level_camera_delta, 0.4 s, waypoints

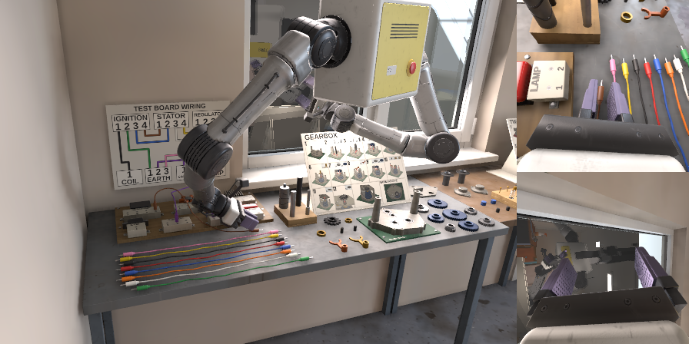R 165 226 1446, -75 -48 46, 10 -76 -64, 94. L -5 614 1183, 82 55 17, 16 6 -98, 19. Base. Camera 1411, 1 35 94, 100 -3 0

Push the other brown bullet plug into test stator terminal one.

R500500500 L503514501501501500500 B500500500
